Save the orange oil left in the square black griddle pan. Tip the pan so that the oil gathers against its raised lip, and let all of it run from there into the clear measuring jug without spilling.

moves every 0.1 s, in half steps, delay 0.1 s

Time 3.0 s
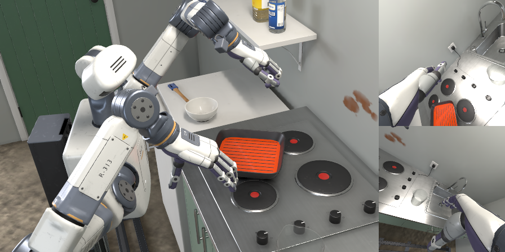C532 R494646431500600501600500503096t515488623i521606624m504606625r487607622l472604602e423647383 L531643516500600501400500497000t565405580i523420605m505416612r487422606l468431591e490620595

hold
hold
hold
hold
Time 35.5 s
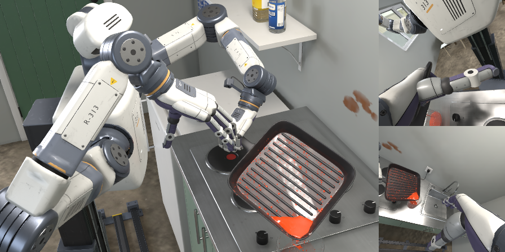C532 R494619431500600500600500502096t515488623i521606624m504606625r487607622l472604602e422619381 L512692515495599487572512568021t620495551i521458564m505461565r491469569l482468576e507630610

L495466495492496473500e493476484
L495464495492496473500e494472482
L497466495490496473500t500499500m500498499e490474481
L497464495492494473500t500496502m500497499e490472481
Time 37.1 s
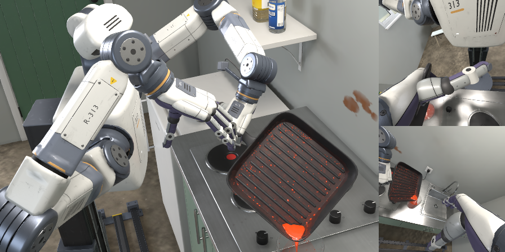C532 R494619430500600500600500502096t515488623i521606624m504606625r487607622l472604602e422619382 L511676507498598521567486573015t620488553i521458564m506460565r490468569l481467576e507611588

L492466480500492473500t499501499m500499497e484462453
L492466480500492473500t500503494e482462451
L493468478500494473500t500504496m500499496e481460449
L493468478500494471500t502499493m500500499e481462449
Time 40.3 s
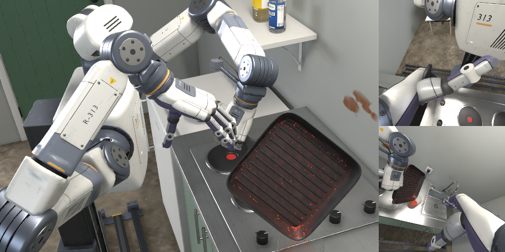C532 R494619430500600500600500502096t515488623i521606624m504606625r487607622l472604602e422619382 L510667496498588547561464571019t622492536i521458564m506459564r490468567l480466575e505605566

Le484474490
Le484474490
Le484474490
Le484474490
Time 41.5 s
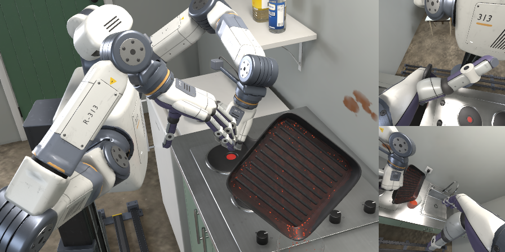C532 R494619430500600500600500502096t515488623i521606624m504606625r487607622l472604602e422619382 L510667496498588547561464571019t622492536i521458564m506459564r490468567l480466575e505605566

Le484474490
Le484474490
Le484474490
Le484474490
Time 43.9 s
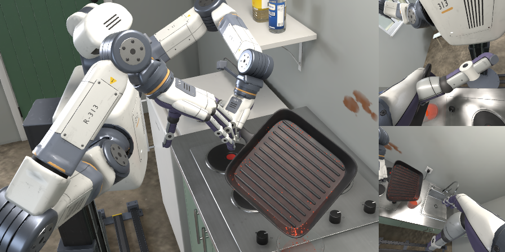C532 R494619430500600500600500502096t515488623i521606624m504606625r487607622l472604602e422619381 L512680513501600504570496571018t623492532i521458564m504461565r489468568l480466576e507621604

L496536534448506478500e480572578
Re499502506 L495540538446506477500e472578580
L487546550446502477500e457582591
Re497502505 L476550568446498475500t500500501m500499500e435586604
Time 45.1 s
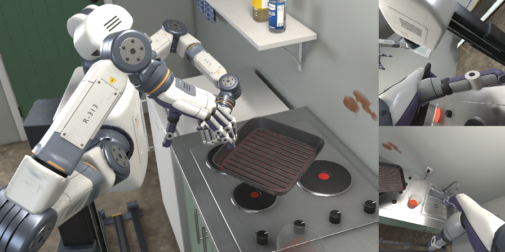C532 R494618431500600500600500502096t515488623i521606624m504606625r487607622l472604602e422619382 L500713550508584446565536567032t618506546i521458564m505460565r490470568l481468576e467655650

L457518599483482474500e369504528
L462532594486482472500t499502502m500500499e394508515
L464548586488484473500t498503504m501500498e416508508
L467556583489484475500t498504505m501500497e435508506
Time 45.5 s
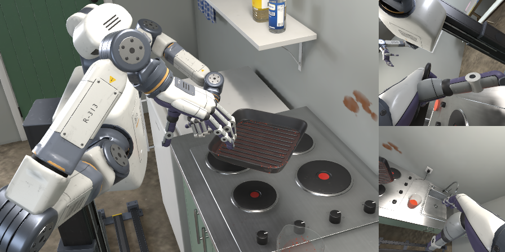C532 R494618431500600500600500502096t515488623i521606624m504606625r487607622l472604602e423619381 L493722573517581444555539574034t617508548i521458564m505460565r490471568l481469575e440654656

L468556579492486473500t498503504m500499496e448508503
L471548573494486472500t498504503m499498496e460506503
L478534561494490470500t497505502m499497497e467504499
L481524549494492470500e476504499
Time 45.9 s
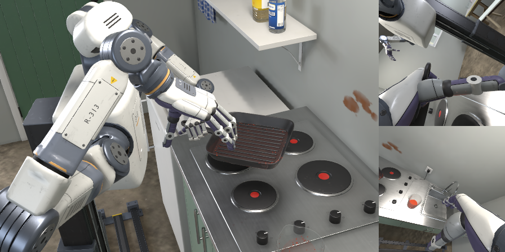C532 R494619431500600500600500502096t515488623i521606624m504606625r487607622l472604602e423619381 L487736588522581445545541579036t615510554i521458564m506461564r490471568l482470575e434654656

L487512532494494470500e483504502
L490500518e486500499
L494490509e488500499
Lt499501501m499499500e486498499
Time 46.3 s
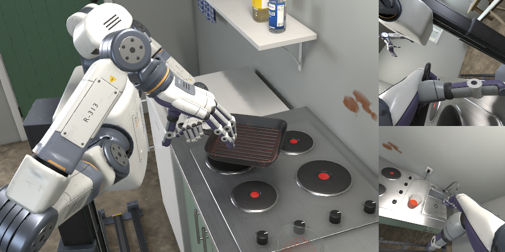C532 R494618431500600500600500502096t515488623i521606624m504606625r487607622l472604602e422619382 L485742595524580446542542581039t613513555i521458564m506460564r490471568l481470575e433655656

L498482500t498502503
L498482500499500467500t498503504m499498499
L498484500501500467500t498503504m499497498
Lt498503502m499497497
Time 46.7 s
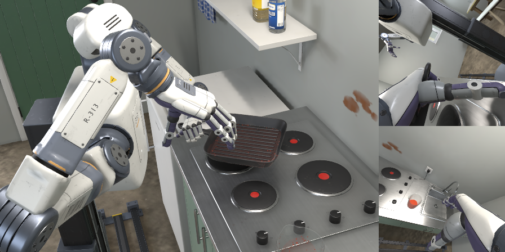C532 R494618431500600500600500502096t515488623i521606624m504606625r487607622l472604602e422619382 L485742595525581446542541581041t612515558i521458564m505460565r490471568l481470575e433654656

Lt497504502
hold
L498488500496500470500
L500496500496498470500
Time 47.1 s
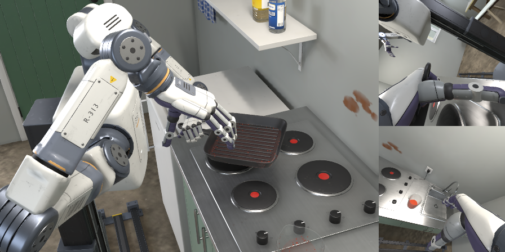C532 R494618431500600500600500502096t515488623i521606624m504606625r487607622l472604602e422619382 L485742595525581448543539581044t609518562i521458564m505460565r490471568l481470575e433654656

L500510500496496470500
L502518502496494472500
L502522502494494472500
L502522500494494472500
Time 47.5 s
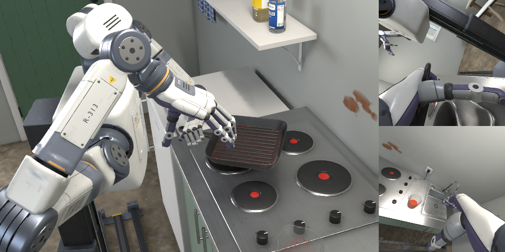C532 R494618431500600500600500502096t515488623i521606624m504606625r487607622l472604602e422619382 L486746595527581448540539583045t608519562i521458564m505460565r490471568l481470575e435656656

L504520499494494472500
L500518500494494472500
L498510500
L496506501t498501503m500500499
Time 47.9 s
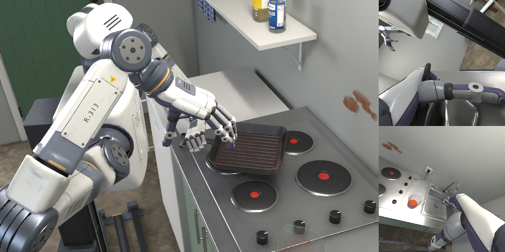C532 R494618431500600500600500502096t515488623i521606624m504606625r487607622l472604602e422619382 L488753595528581448535542584045t609518560i521458564m505460565r490471568l481470575e440659656

L491510502495498476500t493506511m500500498
L487516505493500484500t490507514m500499497
L483518511491500494500t490508516m500498496
L477518513487500505500t487512518m500498496
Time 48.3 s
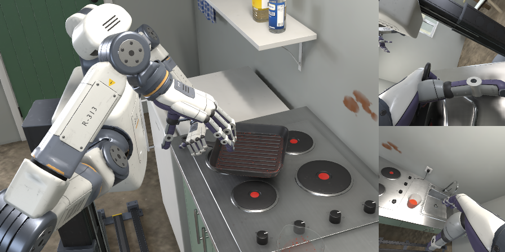C532 R494619429500600501600500502096t515488623i521606624m504606625r487607622l472604602e423619382 L488756594531582453541534585039t613513550i521458564m506460565r490471568l481470575e442660656

L476514517485502511500r497496493l498502487
L474510517484500515500
L471508518484502515500m499500500
L474506517487504511500t492508511
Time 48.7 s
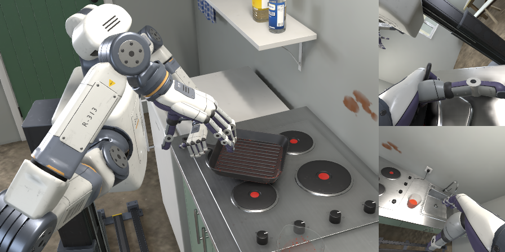C532 R494619430500600501600500502096t515488623i521606624m504606625r487607622l472604602e423619382 L487758594519586453538538584042t610516556i521458564m506460564r490470568l481470574e445661655

L474506517490506510500t495505508m499499500r497498494
L476506515493506505500t497502504
L481504512493506496500r498499497
Lm501501500r498499497l501500497
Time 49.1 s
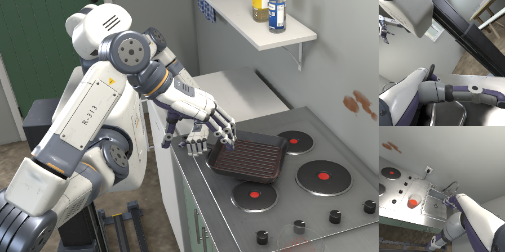C532 R494619430500600500600500502096t515488623i521606624m504606625r487607622l472604602e422619382 L483759596504587451534545583047t606521563i521458564m505459564r488470564l478471567e448663655

hold
hold
L488504506497500493500t498501504i500503502m500502504r500501502l501500503
Lt505492501i500502503m500500507r500499508l501497508
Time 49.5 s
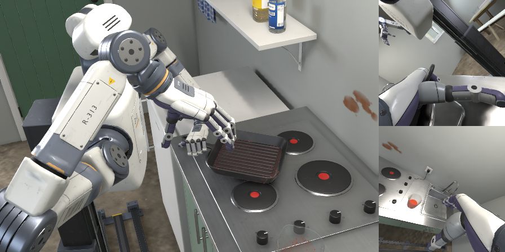C532 R494619430500600500600500502096t515488623i521606624m504606625r487607622l472604602e422619382 L483758596504586450535546582046t606520562i521458564m506460564r487470564l478471566e448663655

Li500502503m500499507r500499508
Lt505492499i500502503m500499507r500498509l501496508
L492514500501498523500t504494497i500502503m500500505r500499507l501495507
L494512499t504495498i500502503m500501504r500501505l501496507
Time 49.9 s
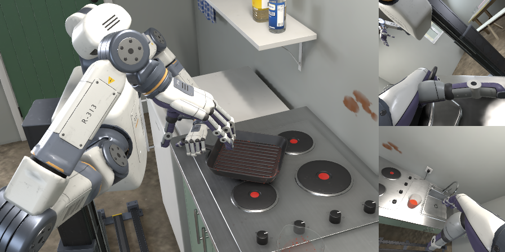C532 R494618431500600500600500502096t515488623i521606624m504606625r487607622l472604602e422619382 L482759596505586450536546581038t612513559i521461567m506460572r488469573l478468576e448663655

Lt503496497i500502503m500502504r501501504l501498504
L498500502500500500500t503496495i500502503r501501503l502502502
Lt503498490i500502503m500502504r502500505l502501502
Lt503497492i500502503m500501504r502499505l502500503
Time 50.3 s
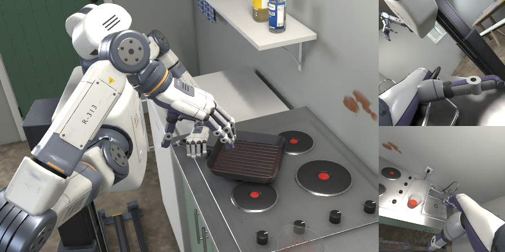C532 R494619431500600500600500502096t515488623i521606624m504606625r487607622l472604602e422619382 L481760596496586450531549582028t616506556i521464572m506462578r489470580l478466583e451665654

Lt502498495i500501503m500501504r501499505l502498504
Li499501503m500501504r501499505
Li499501503m500501504r500500504
Li500501503m500501504r500500503
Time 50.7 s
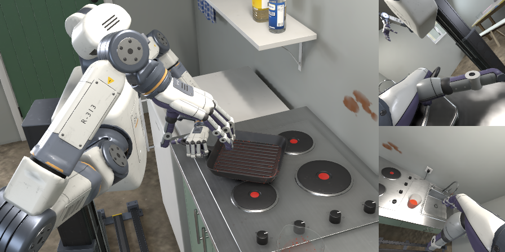C532 R493618431500600500600500502096t515488623i521606624m504606625r487607622l472604602e422619382 L481760596496586450531549582023t619502549i520465576m505464583r490469586l479466587e451665654

Li500501503m500501504
L502502500i500501503m500501504
L504504501i500501503m500501504
Li500501503m500501504
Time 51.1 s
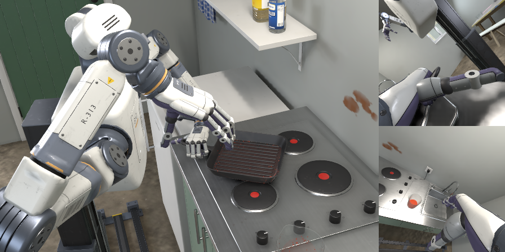C532 R493618431500600500600500502096t515488623i521606624m504606625r487607622l472604602e422619382 L481760596496587450531549582021t619502549i520467580m505465588r491469589l479466587e451665654

Li500501503m500501504
Li500501503
Li500501504m500500502
Li500501504m500499503
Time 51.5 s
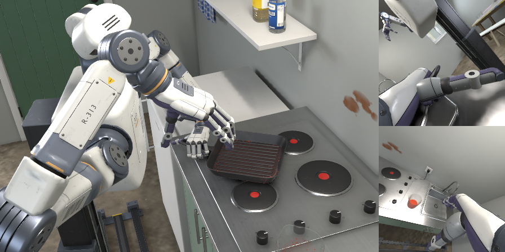C532 R493618431500600500600500502096t515488623i521606624m504606625r487607622l472604602e422619382 L482761596496586450531549582019t619502549i520468584m505467593r491469589l479466587e451665654

L500498500502500502500i500500504
L498496502503500507500i500500504m501499504
L496494501501500513500i500500504m501499503
L494492501502500517500i500500504m501499500
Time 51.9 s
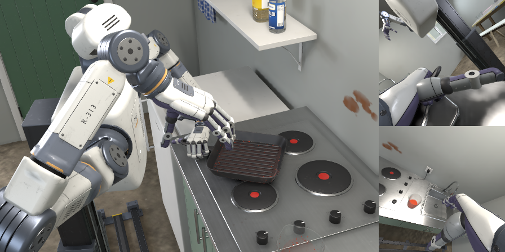C532 R493618431500600500600500502096t515488623i521606624m504606625r487607622l472604602e422619382 L482760596494587451530549582019t619502549i520469589m506466595r491469589l479466587e451665654

L494488501505500522500i500500504m500500498
L494486501506500526500i500500503m499501497
L494484501506500528500
L493486494504500528500
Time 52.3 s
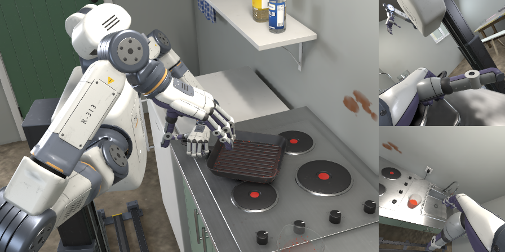C532 R493618431500600500600500502096t515488623i521606624m504606625r487607622l472604602e422619382 L480758597482586453523550584020t619502548i520469594m506466595r491469589l479466587e452665654

L490486481503500523500
L489480469502500517500
L490468463501500506500
L495454466500500498500
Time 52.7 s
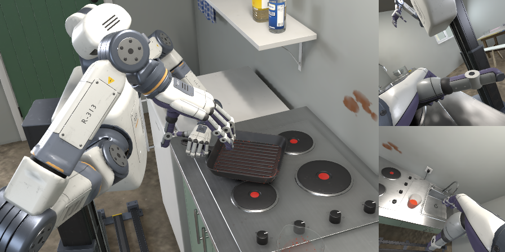C532 R494618431500600500600500502096t515488623i521606624m504606625r487607622l472604602e422619382 L477755594468583455514551585019t619502548i520469595m505466594r490469589l479465588e454665653

L501444478500500492500
L507436487498500489500
L508434494498500491500
L505432495497500493500
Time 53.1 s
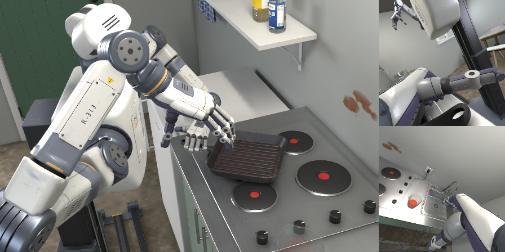C532 R493618431500600500600500502096t515488623i521606624m504606625r487607622l472604602e422619382 L477744589471585456516550585019t619502548i520469595m505466594r490469589l479465588e448660655

L501434496
L496434499
L496434501
L494434501
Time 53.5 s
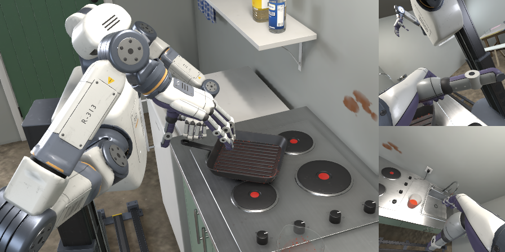C532 R494618431500600500600500502096t515488623i521606624m504606625r487607622l472604602e422619382 L478730588474585455518550585020t619502548i520469595m505466594r490469589l479465588e439656656

L494434501
L496438501
L496442501
L496454501e474498498
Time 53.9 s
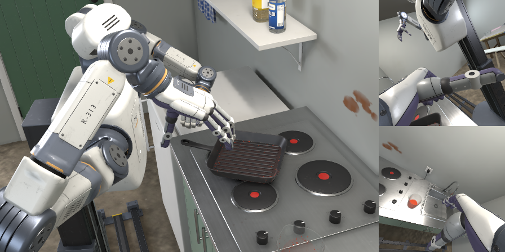C532 R493618431500600500600500502096t515488623i521606624m504606625r487607622l472604602e422619382 L477717588474585455518550585020t619502548i520469595m505466594r490469589l479465588e431653656

L498468500e482502498
L498482500e490502500
Le498500500
hold
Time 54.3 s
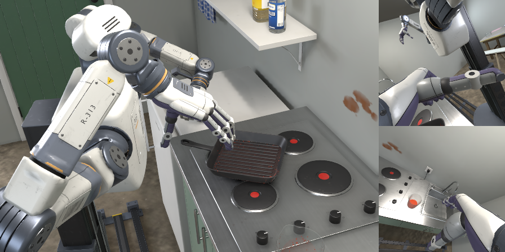C532 R493618431500600500600500502096t515488623i521606624m504606625r487607622l472604602e422619382 L476710588474585455518550584020t619502548i520469595m505466594r490469589l479465588e427653656

hold
hold
Li500500501
Lt496505511i500496507m500498503r500500501
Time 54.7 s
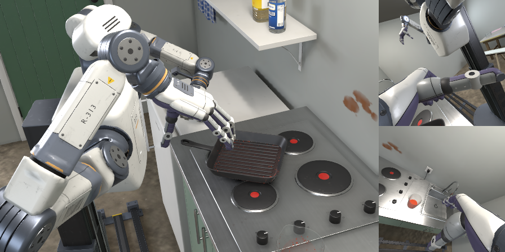C532 R494618431500600500600500502096t515488623i521606624m504606625r487607622l472604602e422619382 L476710588473585455518551584020t619502548i520469595m505466594r490469589l479465588e427653656

Lt477512538i501477525m500490514r500497508l500498502
Lt450517557i502450531m499460530r498478525l494489513
Lt423512555i501438520m498445528r496449532l489465522
Lt419499536i500454505m499444515r495436522l493441513
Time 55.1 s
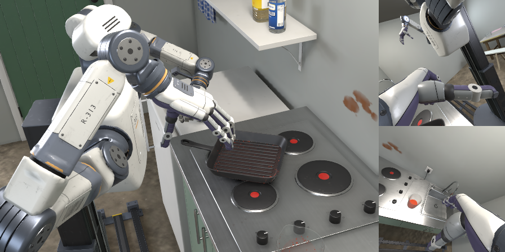C532 R493618431500600500600500502096t515488623i521606624m504606625r487607622l472604602e422619382 L476710588473585455518551584050t597514587i521445621m504453611r490463601l477462593e427653656

Li500475496m501470503r500456507l498449502
Li500490497m500482499r501480499l504468493
Lm501492499r501488498l504489495
Ll502494497
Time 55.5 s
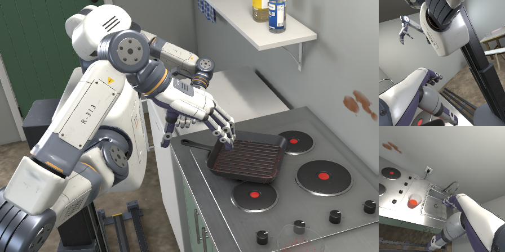C532 R493618431500600500600500502096t515488623i521606624m504606625r487607622l472604602e422619382 L476710588473585455518551584096t517513623i521399626m503399626r487402623l469401606e427653656

Lt499500500
Lr500498499l500497498
hold
hold
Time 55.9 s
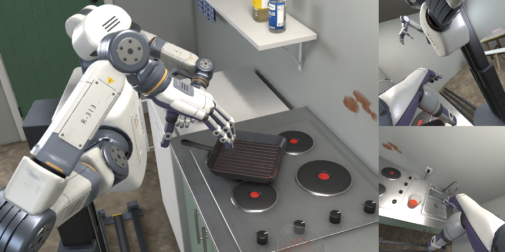C532 R493618431500600500600500502096t515488623i521606624m504606625r487607622l472604602e422619382 L476710588473585455518551584096t515513623i521397625m504394626r487394622l472396602e427653656

hold
Ll500501501
hold
Ll500499500
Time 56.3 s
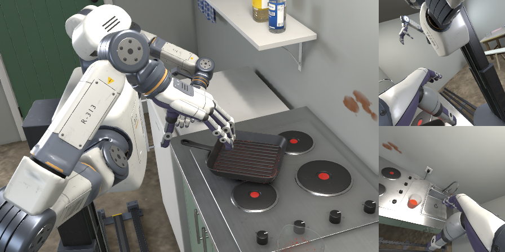C532 R493618431500600500600500502096t515488623i521606624m504606625r487607622l472604602e422619382 L476710588473585455518551584096t515513623i521396625m504394626r487393621l472396602e427653656

hold
hold
hold
hold
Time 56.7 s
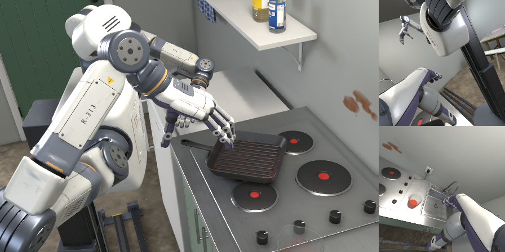C532 R493618431500600500600500502096t515488623i521606624m504606625r487607622l472604602e422619382 L476710588473585455518551584096t515513623i521396625m504394626r487393621l472396603e427653656

done
